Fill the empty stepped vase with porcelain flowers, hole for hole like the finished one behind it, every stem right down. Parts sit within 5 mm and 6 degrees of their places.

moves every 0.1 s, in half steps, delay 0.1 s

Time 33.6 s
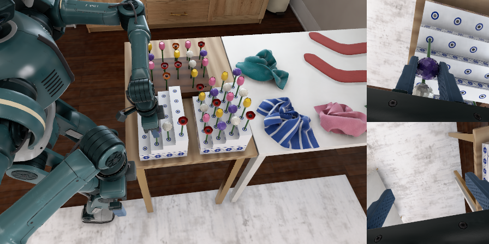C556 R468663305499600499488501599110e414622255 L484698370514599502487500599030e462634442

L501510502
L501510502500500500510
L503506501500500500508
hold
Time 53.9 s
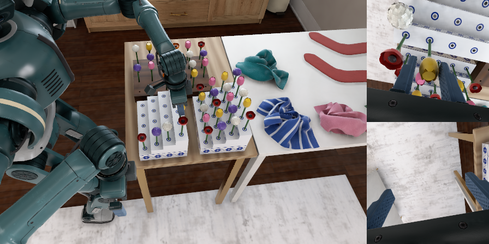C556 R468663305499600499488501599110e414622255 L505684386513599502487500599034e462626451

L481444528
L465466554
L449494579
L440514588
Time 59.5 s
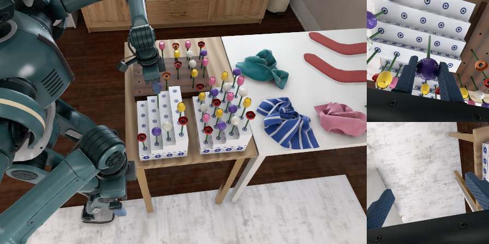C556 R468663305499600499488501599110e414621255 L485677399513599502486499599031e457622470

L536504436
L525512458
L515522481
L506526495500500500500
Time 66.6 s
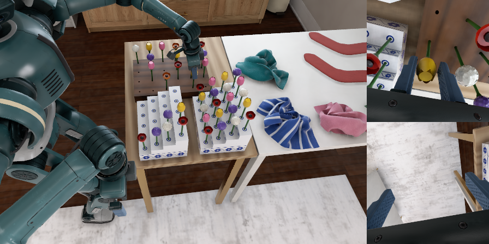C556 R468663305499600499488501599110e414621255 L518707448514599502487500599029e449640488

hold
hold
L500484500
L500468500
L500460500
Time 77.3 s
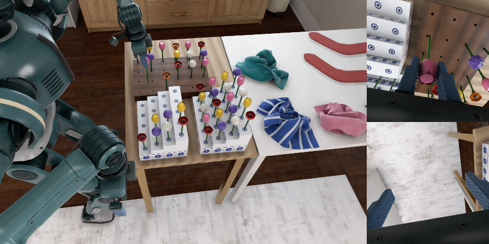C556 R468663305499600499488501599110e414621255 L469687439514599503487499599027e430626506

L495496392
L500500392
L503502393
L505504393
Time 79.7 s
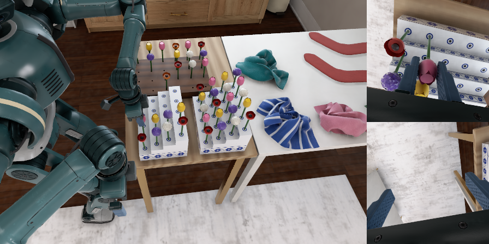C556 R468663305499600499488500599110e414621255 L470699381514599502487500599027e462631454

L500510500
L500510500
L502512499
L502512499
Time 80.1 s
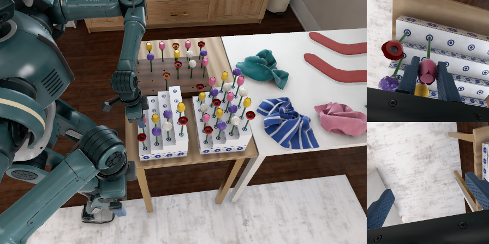C556 R468663305499600499488501599110e414621255 L470701381514599502487500599027e462632454

L501510502
L501510502
L502512499
L502512499
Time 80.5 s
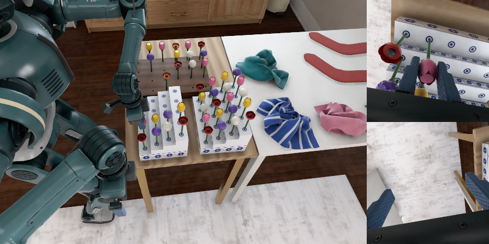C556 R468663305499600499488501599110e414621255 L470704381514599502487500599027e462633454

L500512500
L500510500500500500510
L500506500500500500508
hold
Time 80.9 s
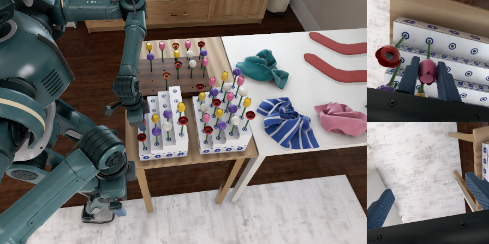C556 R468663305499600499488501599110e414621255 L470706381514599502487500599031e462635453

hold
hold
hold
hold
L501470502
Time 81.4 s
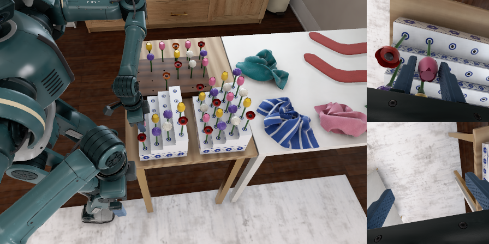C556 R468663305499600499488501599110e414621255 L470706381514599502487500599035e462635453

L502438504500500500509
L506418515
L511416535
L521434561
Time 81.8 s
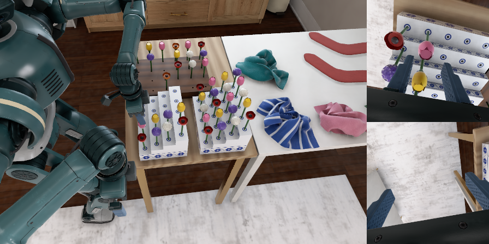C556 R468663305499600499488500599110e414621255 L471692384514599502487500599044e461629456

L528454584
L533472598
L532486601
L535494601
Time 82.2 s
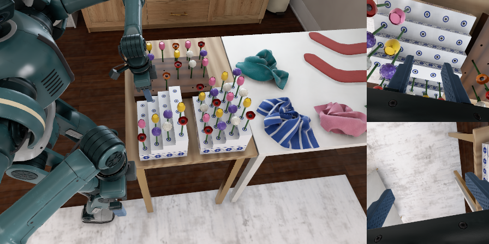C556 R468663305499600499488500599110e414621255 L477683402514599502487500599044e456623472

L537500600
L541504600
L544506597
L550508596e463506546
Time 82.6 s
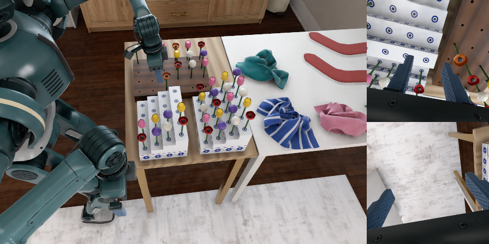C556 R468663305499600499488500599110e414622255 L486683424513599501487500599044e447625490

L555510593e468504537
L560514588
L566518583
L570524578
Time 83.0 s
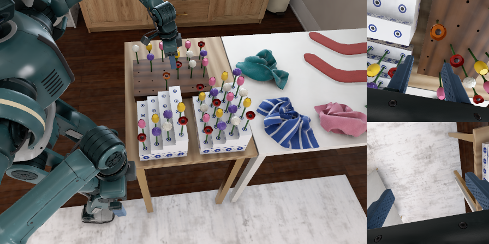C556 R468663305499600499488500599110e414622255 L498686444513599501487500599044e440627498

L570526574
L566530565
L555530553
L538528534
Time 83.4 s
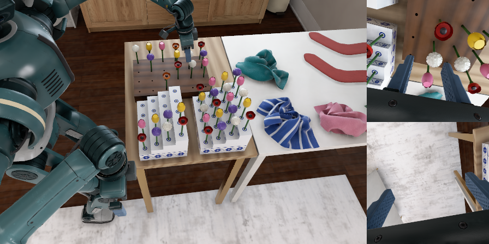C556 R468663305499600499488501599110e414622255 L512692460513599502487500599044e441631498

L520522517
L507514505
hold
hold
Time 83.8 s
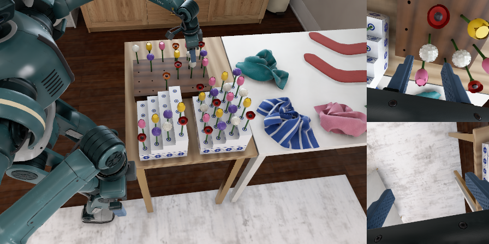C556 R468663305499600499488501599110e414622255 L516696463513599502487500599044e442633496

hold
L500526500
L500552500
L500558500
L500546500
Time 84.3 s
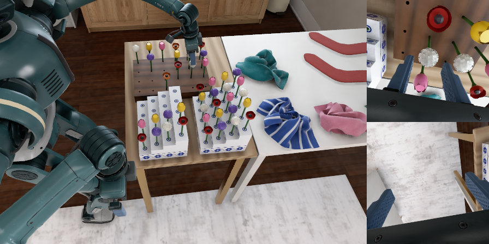C556 R468663305499600499488501599110e414622255 L516702463513599502487500599044e443636496

L500526500
L500508500
hold
L500500500500500500480
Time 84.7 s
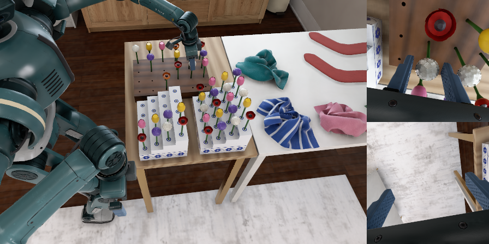C556 R468663305499600499488501599110e414622255 L516708463513599502487500599044e443639495

L500500500
hold
hold
hold
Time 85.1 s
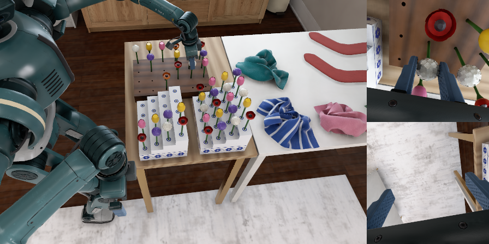C556 R468663305499600499488501599110e414622255 L516708463513599502487500599032e443639495

hold
L500484500500500500490
L500466500
L500458500
L500460500
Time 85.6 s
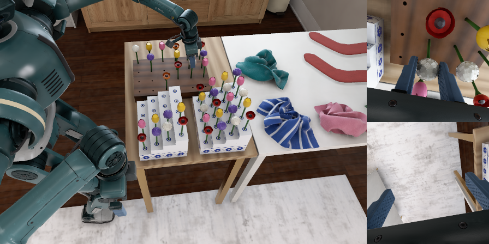C556 R468663305499600499488501599110e414622255 L516704463513599502487500599031e443637496

L500460500
L499454498e498472501
L496436488
L495420473
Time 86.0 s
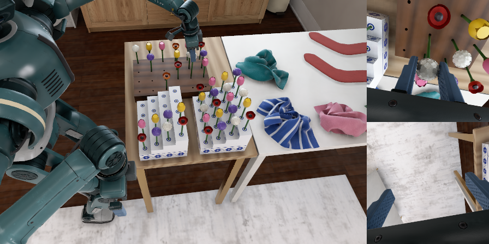C556 R468663305499600499488501599110e414622255 L516695463513599502487500599031e442633496

L490424442
L485442415
L481460399
L478472394
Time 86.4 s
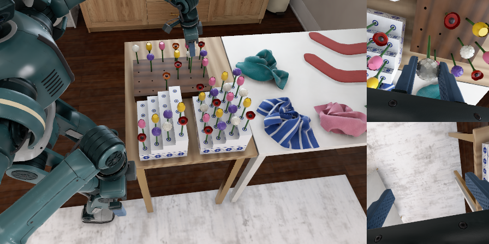C556 R468663305499600499488501599110e414622255 L514680451514599502487500599031e445625493

L478478392
L475478391
L475478391
L475480391
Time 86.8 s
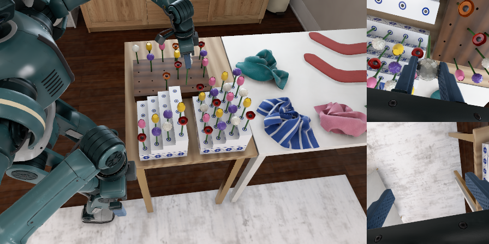C556 R468663305499600499488501599110e414621255 L509674428514599502486499599031e451622483

L476484398
L476490406e520484440
L480500427
L487510448
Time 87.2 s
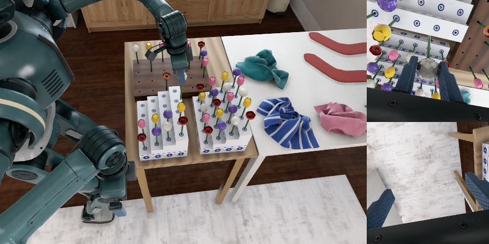C556 R468663305499600499488501599110e414621255 L504671406514599503486499599031e457619469

L496520475498500501500
L499526494
L500518500
hold
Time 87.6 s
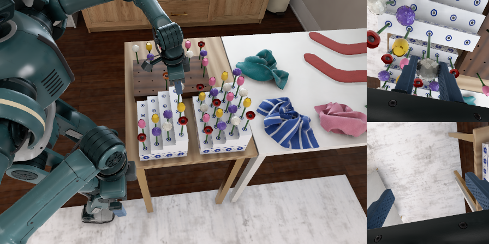C556 R468663305499600499488501599110e414621255 L502674399513599502486500599031e459620464

hold
hold
L501502502
L501506502
L500510500
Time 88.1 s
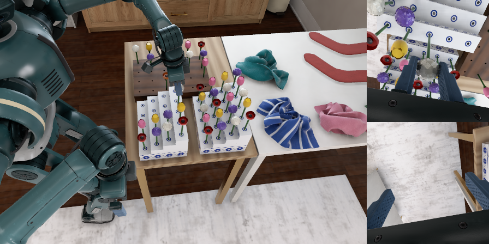C556 R468663305499600499488501599110e414621255 L502676399513599502486500599031e459621464

L500512500
L500512500
L500512500
L500512500
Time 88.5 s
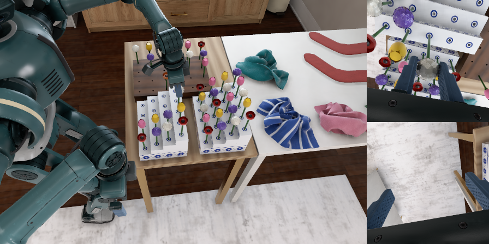C556 R468663305499600499488500599110e414621255 L502678399513599502487500599031e459622464

L500510500
L500510500
L500512500
L500512500
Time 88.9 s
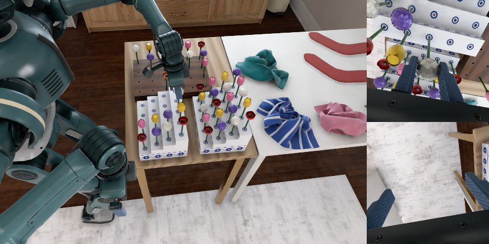C556 R468663305499600499488501599110e414621255 L502681399513599502487500599031e459623464

L500510500
L502510499
L502512499
L502512499
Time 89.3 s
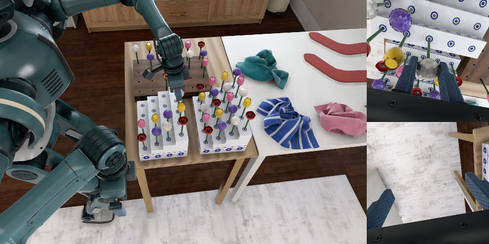C556 R468663305499600499488501599110e414621255 L502683399513599502487500599031e459624464

L500512500
L500512500
L503512501
L503510501
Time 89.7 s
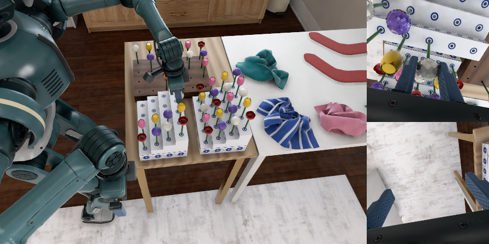C556 R468663305499600499488501599110e414621255 L502686399513599502487500599031e459626464

L502510499499500498510
L500500500500500500507
hold
hold
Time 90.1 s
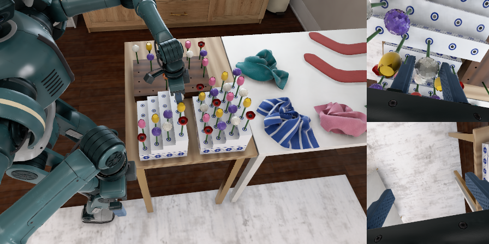C556 R468663305499600499488501599110e414621255 L503687399513599502487500599038e459626464

hold
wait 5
L500472500
L499446503
L496440509
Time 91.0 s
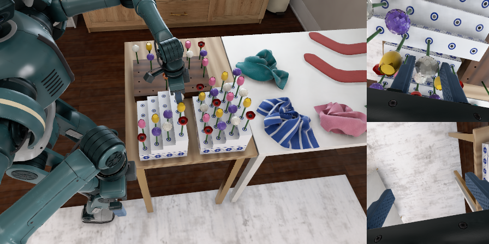C556 R468663305499600499488501599110e414621255 L503684399513599502487500599038e459625464

L491454523
L483470554
L474486584
L470500599
